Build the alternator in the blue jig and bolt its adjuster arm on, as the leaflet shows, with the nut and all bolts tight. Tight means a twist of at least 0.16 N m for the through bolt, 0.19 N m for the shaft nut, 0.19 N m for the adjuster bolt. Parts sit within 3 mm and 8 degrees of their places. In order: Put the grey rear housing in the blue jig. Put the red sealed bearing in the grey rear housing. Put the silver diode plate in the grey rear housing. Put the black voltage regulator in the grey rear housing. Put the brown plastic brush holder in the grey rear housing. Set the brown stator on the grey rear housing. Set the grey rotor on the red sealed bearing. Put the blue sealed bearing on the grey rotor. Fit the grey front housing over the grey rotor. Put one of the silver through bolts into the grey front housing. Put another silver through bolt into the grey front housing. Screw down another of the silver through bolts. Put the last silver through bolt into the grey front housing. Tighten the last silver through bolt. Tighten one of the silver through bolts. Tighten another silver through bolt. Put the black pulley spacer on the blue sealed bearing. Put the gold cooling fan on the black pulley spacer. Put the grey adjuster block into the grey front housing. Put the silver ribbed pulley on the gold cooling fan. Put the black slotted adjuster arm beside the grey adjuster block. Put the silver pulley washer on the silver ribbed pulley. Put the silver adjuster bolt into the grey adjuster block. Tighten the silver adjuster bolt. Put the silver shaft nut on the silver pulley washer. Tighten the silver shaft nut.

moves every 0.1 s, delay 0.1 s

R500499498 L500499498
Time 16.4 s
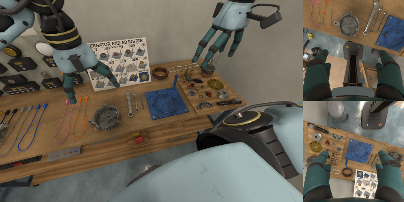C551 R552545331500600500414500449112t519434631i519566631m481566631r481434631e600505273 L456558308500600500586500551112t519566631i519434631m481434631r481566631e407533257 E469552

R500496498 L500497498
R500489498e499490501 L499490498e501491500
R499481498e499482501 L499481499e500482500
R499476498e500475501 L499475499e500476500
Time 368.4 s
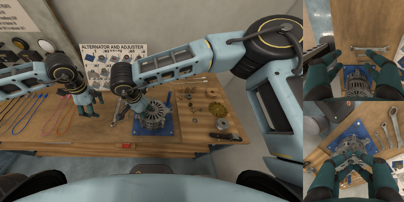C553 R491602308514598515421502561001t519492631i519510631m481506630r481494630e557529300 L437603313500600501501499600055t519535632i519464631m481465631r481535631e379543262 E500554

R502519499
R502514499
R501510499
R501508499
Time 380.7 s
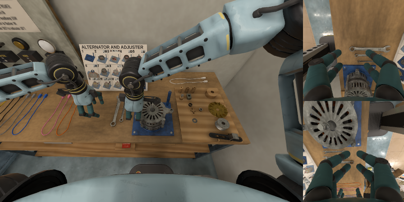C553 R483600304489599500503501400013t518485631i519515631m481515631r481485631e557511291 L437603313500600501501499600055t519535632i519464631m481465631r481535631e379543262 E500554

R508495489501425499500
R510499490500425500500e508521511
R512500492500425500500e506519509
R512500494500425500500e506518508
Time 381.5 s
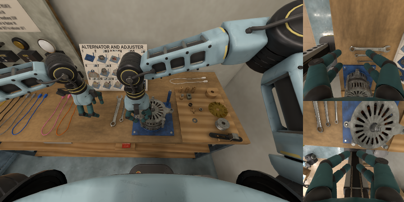C553 R489597300501600491598500517013t518485631i519515631m481515631r481485631e563523298 L437603313500600501501499600055t519535632i519464631m481465631r481535631e379543262 E500554

R506499503500463500500
hold
R502500500
hold
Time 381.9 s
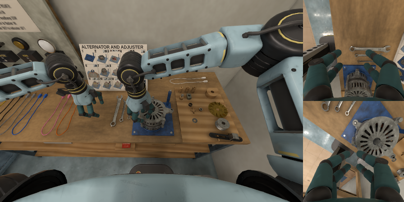C553 R491597301505600493578501563013t518485631i519515631m481515631r481485631e563526299 L437603313500600501501499600055t519535632i519464631m481465631r481535631e379543262 E500554

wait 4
R502500499
hold
hold
hold
Rt500499500i500501500m500501500
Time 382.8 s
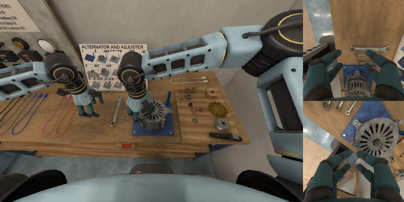C553 R492597301505600493577500564013t518485631i519515631m481515631r481485631e564526299 L437603313500600501501499600055t519535632i519464631m481465631r481535631e379543262 E500554

Rt500492502i500508502m500508502r500492502
Rt500476505i500524505m500524505r500476505
Rt500463503i500540503m500540503r500459503
Rt500458498i500544498m500544498r500456498
Rt500470496m500533496
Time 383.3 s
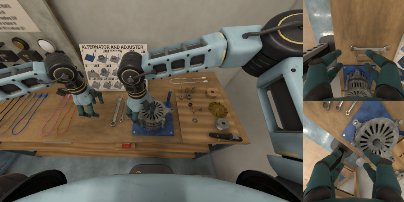C553 R492597301505600493577500564067t518457635i519541636m481541636r481459636e564526299 L437603313500600501501499600055t519535632i519464631m481465631r481535631e379543262 E500554

Rt500483496
Rr500492498
hold
Rt500506500i500495500m500495500r500505500
Rt500512500i500489500m500488500r500512500
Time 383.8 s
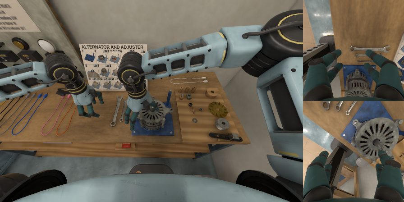C553 R492597301505600493577500564112t518434631i519565631m481566632r481434631e564526299 L437603313500600501501499600055t519535632i519464631m481465631r481535631e379543262 E500554

Rt500512500i500489500
Rt500511499i500490499m500490499r500510499
Rt500511500i500490499m500491499r500510499
Rt500512495i500489498m500490500r500510499
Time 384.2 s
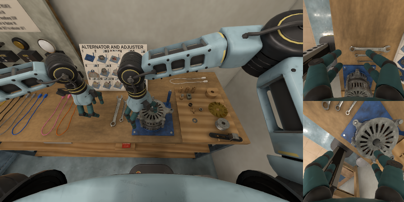C553 R492597301505600493577500564090t518447631i519554631m481554632r481446632e564526299 L437603313500600501501499600055t519535632i519464631m481465631r481535631e379543262 E500554

Rt500513488i500488491m500489494r500511493
Rt500517482i500486486m500489488r500513487
Rt500514485i500484483m500485484r500517483
Rt500510489i500487486m500486484r500514485
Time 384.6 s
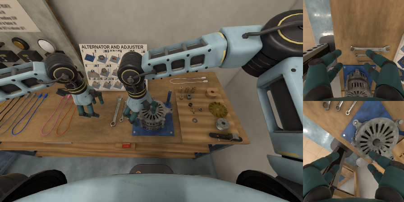C553 R492597301505600493577500564059t519464621i519540625m481542627r481459626e564526299 L437603313500600501501499600055t519535632i519464631m481465631r481535631e379543262 E500554

Rt500509494i500490490m500488488r500510489
Rt500509497i500491494m500491492r500508493
Rt500510499i500492497m500492495r500508496
Rt500506500i500491499m500491498r500509498
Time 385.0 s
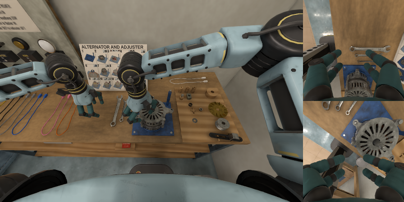C553 R492597301505600493577500564032t519477610i519526611m481527612r481474611e564526299 L437603313500600501501499600055t519535632i519464631m481465631r481535631e379543262 E500554

Rt500505500i500494499m500491499r500509499
Ri500494499m500494499r500506499
Ri500495500m500494500r500505500
Rt500502499i500497499m500498499r500502499
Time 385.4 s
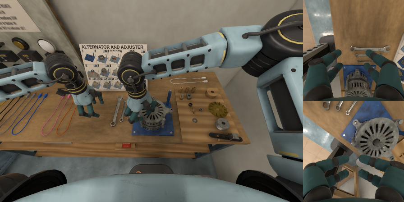C553 R492597301505600493577500564015t519485609i519517609m481517609r481483609e564526299 L437603313500600501501499600055t519535632i519464631m481465631r481535631e379543262 E500554

Rt500501500i500498500m500497500r500502500
Rm500499500
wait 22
R501500499
R501502499
R501504499
R501509499
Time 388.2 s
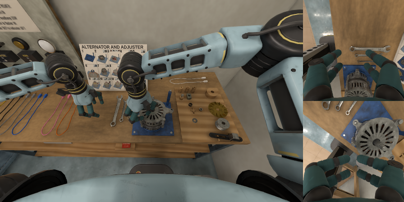C553 R492598301505600493577500564012t519486609i519514609m481514609r481486609e564527299 L437603313500600501501499600055t519535632i519464631m481465631r481535631e379543262 E500554

R501513499
R501517499
R501519499
R501521499
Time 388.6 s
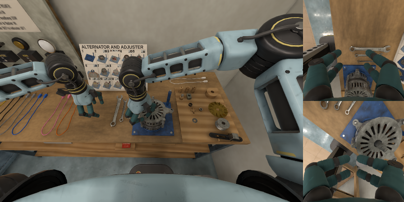C553 R492601301505600493577500564012t519486609i519514609m481514609r481486609e563528300 L437603313500600501501499600055t519535632i519464631m481465631r481535631e379543262 E500554

R501521499
R501520498
R501519498
R501515498
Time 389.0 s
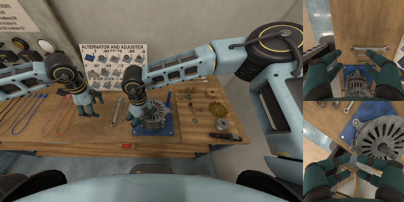C553 R492608301505600493577500564012t519486609i519514609m481514609r481486609e562531301 L437603313500600501501499600055t519535632i519464631m481465631r481535631e379543262 E500554

R501510499
R501505499
hold
hold
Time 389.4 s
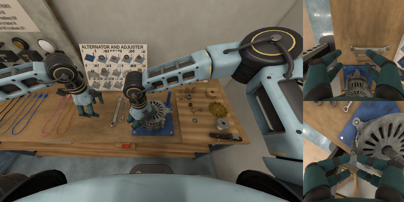C553 R492613301505600493577500564012t519486609i519514609m481514609r481486609e561533301 L437603313500600501501499600055t519535632i519464631m481465631r481535631e379543262 E500554

hold
R501501499
R501502499
R501505499501501500500
R500507499501502500500
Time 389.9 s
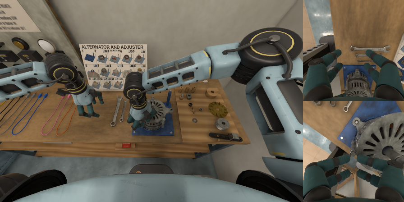C553 R492613301505600493577500564012t519486609i519514609m481514609r481486609e561534302 L437603313500600501501499600055t519535632i519464631m481465631r481535631e379543262 E500554

R500507499
R500505499500502500500
hold
hold
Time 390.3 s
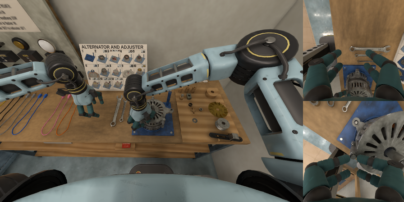C553 R491615301505600494578500562012t519486609i519514609m481514609r481486609e561534302 L437603313500600501501499600055t519535632i519464631m481465631r481535631e379543262 E500554

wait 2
Rt500505500i500495500m500495500r500505500
hold
Rt500505500i500495500m500495500r500505500
Rt500503500i500495500m500495500r500505500
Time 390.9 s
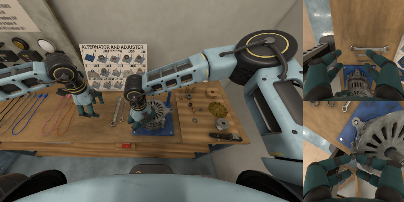C553 R491616301505600493579500562006t519489609i519511609m481512609r481489609e560535302 L437603313500600501501499600055t519535632i519464631m481465631r481535631e379543262 E500554

Rt500500499i500500499m500495500r500505500
Rm500495500r500505500
Rt500503497i500496497m500497497r500503497
Rt500504498
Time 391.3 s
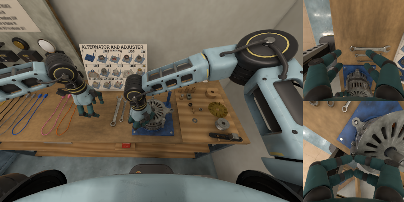C553 R491616301505600493579500562003t519491609i519510608m481507610r481494610e560535302 L437603313500600501501499600055t519535632i519464631m481465631r481535631e379543262 E500554

hold
Ri500496498
Ri500495498m500497498r500503498
Rt500504498i500494497m500496498
Ri500494496m500496497r500504497
hold
Rt500505496i500492495m500495496r500505496
hold
R501501499500501500500t500506496i500491494m500494496r500506496
R501501498500506500500
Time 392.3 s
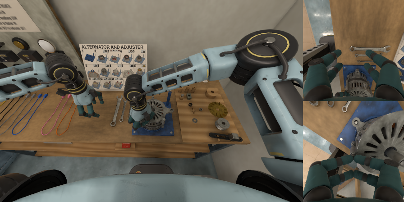C553 R491615301505600494578500562000t519492609i519508608m481506607r481494607e561535302 L437603313500600501501499600055t519535632i519464631m481465631r481535631e379543262 E500554

R500501497500514500500t500507495i500490493m500493495r500507495
R498501496500528500500e497495499
R495501495500541500500i500489492m500492494r500508494
R493501496500552500500
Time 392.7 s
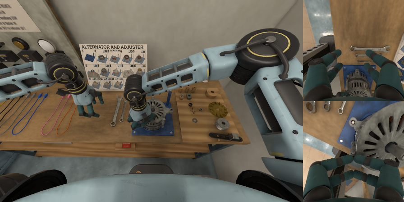C553 R491616301504600493589500546000t519492609i519508608m481506607r481495607e560534302 L437603313500600501501499600055t519535632i519464631m481465631r481535631e379543262 E500554

R492501496500558500500t500508494i500488491m500491493r500509493
R491501498499560501500
R491502500500561501500t500509493i500487490m500490492r500510492
R491502501500562501500e494491497
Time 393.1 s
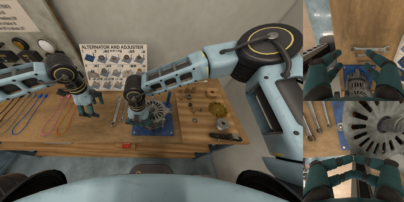C554 R488616300499600492599500483000t519492609i519508608m481505607r481495607e559532301 L437603313500600500501499600055t519535632i519464631m481465631r481535631e379543262 E500554

R491502503500562500500i500486489m500489491r500511491e492488496
R492501505499562501500e492487495
R493501506499562501500t500510492i500485487m500488490r500512490
R494501507500562501500
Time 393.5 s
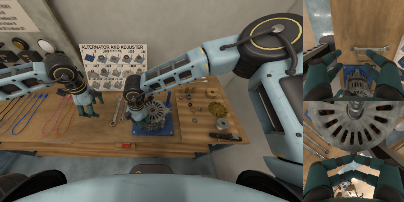C553 R485616302494600495565500424000t519492608i519508608m481505607r481495607e557528300 L436603313500600501501499600055t519535632i519464631m481465631r481535631e379543262 E500554

R495501508500561500500t500511491i500484486m500487489r500512489
R497501509500561501500
R499501509500562501500i500483485m500487487r500513488
R500501510500562501500
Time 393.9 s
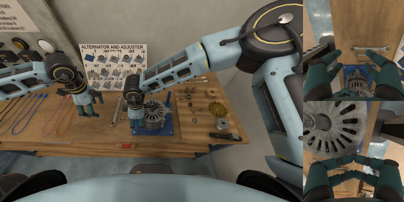C553 R483615305492600500501500400000t519492608i519508608m481505607r481495607e554523298 L436602313500600501501499600055t519535632i519464631m481465631r481535631e379543262 E500554

R502501509500561501500t500512490i500482484m500486487r500514487
R504501508500560501500
R505501507500556500500t500513489i500481483m500485486r500515486
R505501506500546500500
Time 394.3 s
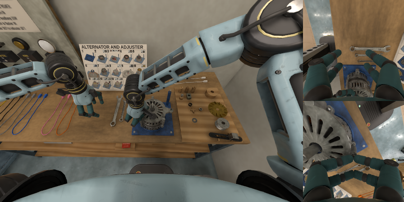C553 R485615308493600505437500422000t519492608i519508608m481505607r481495607e551517295 L436602313500600501501499600055t519535632i519464631m481465631r481535631e379543263 E500554

R504501504501533500500t500513488i500481481m500484485r500516485
R502501502501519500500
Rt500514488i500480481m500484484r500516484
Rt500514487i500480480m500483483r500516483
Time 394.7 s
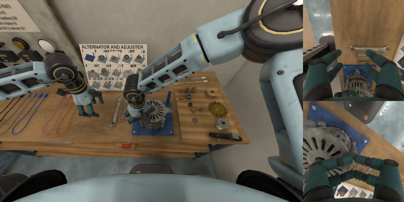C553 R486615309496600507414500449000t519492608i519508608m481505607r481495607e548514293 L437602313500600501501499600055t519535632i519464631m481465631r481535631e379543263 E500554

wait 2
Rt500512490i500483485m500486487r500513488
Rt500504497i500494495m500495496r500505496
Rt500499500i500501500m500501500r500499500
Rt500496500i500503500m500503500r500497500
R500501501t500495500i500505500m500504499r500496499
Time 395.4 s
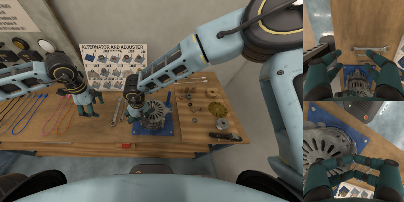C553 R486616309496600507413500450001t519491608i519509608m481506607r481494607e547514292 L437602313500600501501499600055t519535632i519464631m481465631r481535631e379543263 E500554

Rm500503499r500497499
hold
Rm500503501r500496501
Rt500500501i500500501m500503502r500496502
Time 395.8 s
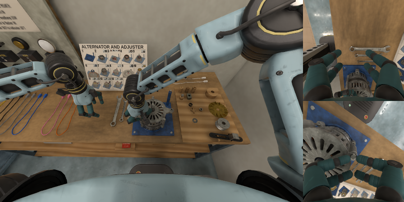C553 R486616309496600508413500450010t519487608i519513608m481510607r481491606e548514292 L437602313500600501501499600055t519535632i519464631m481465631r481535631e379543262 E500554

R500499498500493501500i500500501m500503502
R498498498500483500500r500498502
R496498495500466500500m500502501
R495499493500451500500
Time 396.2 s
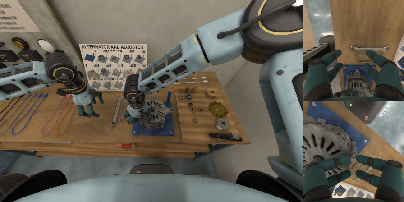C553 R486616309495600507419500441010t519487609i519513609m481512608r481487608e548514292 L437602313500600501501499600055t519535632i519464631m481465631r481535631e379543262 E500554

R495499490500438500500
R496500489500431500500
R498500488500427500500
R500500487500426501500
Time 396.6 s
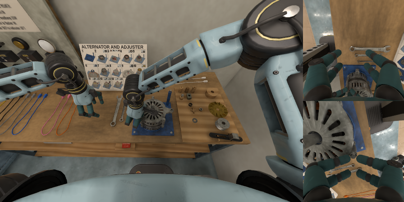C553 R483615306492600502476500403010t519487609i519513609m481513609r481487609e552520296 L437602313500600501501499600055t519535632i519464631m481465631r481535631e379543262 E500554

R503499487500425501500
R506499487500425500500e510516507
R509500489500425500500
R510500490500425500500
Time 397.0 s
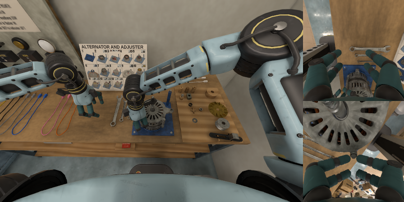C553 R484615302493600495557500418010t519487609i519513609m481513609r481487609e557526299 L437603313500600501501499600055t519535632i519464631m481465631r481535631e379543262 E500554

R512500492500425500500
R513500495500426500500
R513500498500428500500
R512500500500433500500
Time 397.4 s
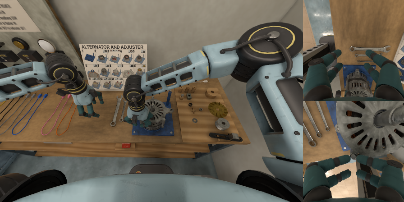C553 R488616300499600492599500489010t519487609i519513609m481513609r481487609e559531301 L437603313500600501501499600055t519535632i519464631m481465631r481535631e379543262 E500554

R510500502500446500500
R507501502500461500500e500504501
R504501501500477500500e499500500
hold
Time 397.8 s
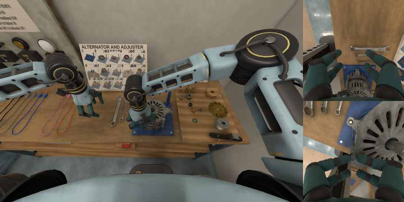C553 R491616301504600492589500546010t519487609i519513609m481513609r481487609e560534302 L437603313500600501501499600055t519535632i519464631m481465631r481535631e379543262 E500554

hold
hold
hold
R501499499500502500500t500505500i500495500m500495500r500505500
R500499499500503500500
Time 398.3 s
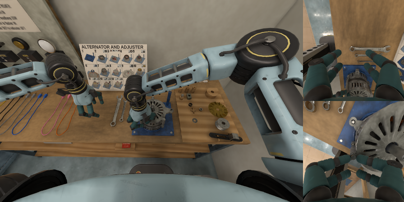C553 R491616301504600493586500551010t519487609i519513609m481513609r481487609e560534302 L437603313500600501501499600055t519535632i519464631m481465631r481535631e379543262 E500554

R500499499500503500500t500505500i500495500r500505500
Rt500499500i500500499m500495500r500505500
Ri500500499m500495500r500505500
Rt500501499i500499499m500499500r500501500
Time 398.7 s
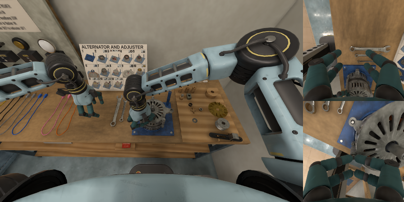C553 R491616301504600493587500549004t519490610i519510609m481508609r481493609e560534302 L437603313500600501501499600055t519535632i519464631m481465631r481535631e379543262 E500554

Rt500504497i500495497m500498497r500503497
Rt500505498m500498497
hold
R501500499500502500500i500496498
R500500498500513500500i500495498m500497498r500503498
R498501497500526500500t500503498i500494497m500496498
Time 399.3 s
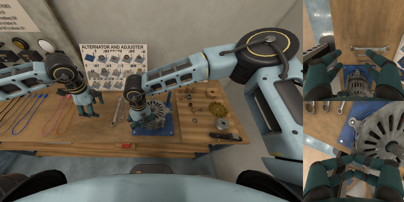C553 R491616301504600492588500547001t519492608i519509608m481507608r481494608e560534302 L437603313500600501501499600055t519535632i519464631m481465631r481535631e379543262 E500554

R495501496500543500500t500504498i500493496m500496497r500504497
R492501496500555500500
R491501498500563500500t500505497i500492495m500495496r500505496
R490501499500566500500
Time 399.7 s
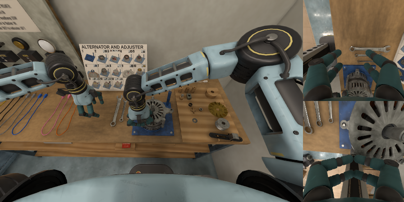C553 R488616300500600492600500501000t519492609i519509609m481506608r481494608e560533301 L437603313500600501501499600055t519535632i519464631m481465631r481535631e379543262 E500554

R490501502500567500500t500506496i500491494m500494496r500506496e493490497
R490501503500568501500i500490493m500493495r500507495e492487496
R491501505500568501500e491486495
R493501507500568501500t500507495i500489492m500492494r500508494e491485494
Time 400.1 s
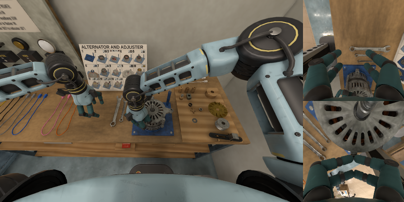C553 R485616301495600494573500432000t519492609i519509609m481506607r481495607e557529300 L436603313500600501501499600055t519535632i519464631m481465631r481535631e379543262 E500554

R494501508500568501500e490486494
R496501509500568501500e489484493
R498501510500568501500t500508494i500488491m500491493r500509493e487483492
R500501510500568501500e486482490
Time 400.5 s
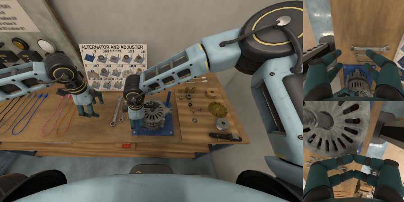C553 R483616305492600500506500400000t519492609i519509609m481506607r481495607e554524298 L436603313500600501501499600055t519535632i519464631m481465631r481535631e379543262 E500554

R502501510500568500500i500487490m500490492r500510492e485482489
R504501509500566500500t500509493i500486489r500511491
R505501507500559500500m500489491
R505501505501549501500t500510492i500485488r500511490
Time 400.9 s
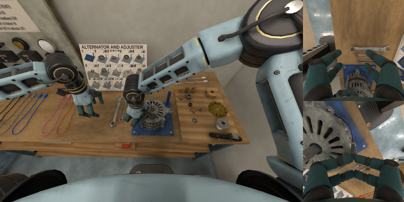C553 R485616308494600506430500429000t519492609i519509609m481505607r481495607e549516294 L436603313500600501501499600055t519535632i519464631m481465631r481535631e379543263 E500554

R503501503501532501500i500485487m500488490r500512490
R502501502501517500500
R500501501500507500500t500511491i500484486m500487489r500513489
hold
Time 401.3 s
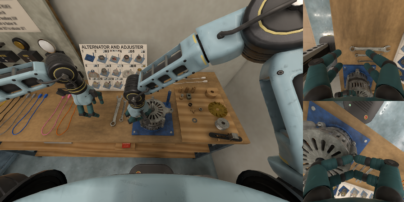C553 R486616309496600508413500450000t519492608i519509609m481505607r481495607e547514293 L436603313500600501501499600055t519535632i519464631m481465631r481535631e379543263 E500554

Ri500483485m500486488r500513488
Rt500512490i500482484m500486487r500514487
Rt500506495i500490493m500492494r500508494
Rt500500499i500501500m500501500r500500501
Rt500498500i500502500m500502500r500498500
Rt500496500i500505500m500504499r500496499
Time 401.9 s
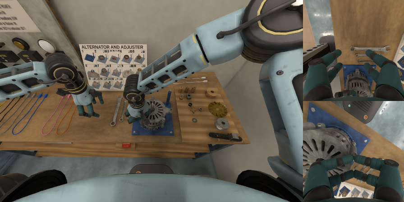C553 R486616309496600507413500451000t519492608i519509608m481506607r481495608e547514293 L436603313500600501501499600055t519535632i519464631m481465631r481535631e379543263 E500554

Rt500495500m500504499r500496499
hold
Ri500501500
Rt500499501m500502501r500497501
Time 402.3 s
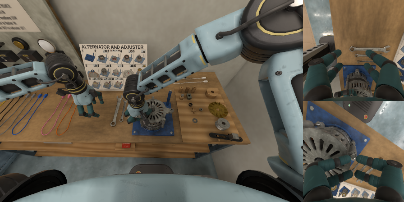C554 R486616309496600508413500451009t519487608i519513608m481510607r481491607e548514292 L437603313500600500501500600055t519535632i519464631m481465631r481535631e379543262 E500554

R501499499500496500500m500502501r500497501
R499499498500489500500m500502502
R497498497500476500500r500498501
R496498495500459500500
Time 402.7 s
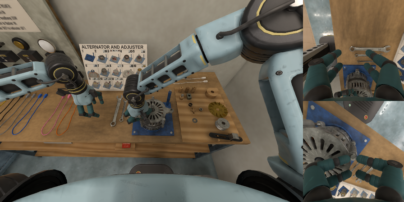C553 R486616309496600507415500448011t519486609i519513608m481512608r481488608e548514292 L437603313500600501501499600055t519535632i519464631m481465631r481535631e379543262 E500554

R495499492500444500500i500500501m500501501
R495499490500434500500
R496500488500429501500
R499500487500427501500
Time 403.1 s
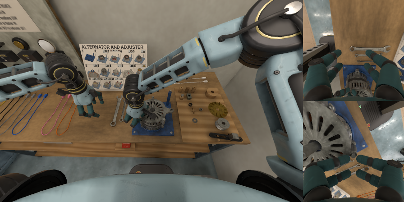C553 R484616307493600504455500411011t519486609i519513609m481513609r481487609e552519296 L437603313500600501501499600055t519535632i519464631m481465631r481535631e379543262 E500554

R502500486500426501500
R504499487500425500500
R507499488500425500500
R509500489500425500500
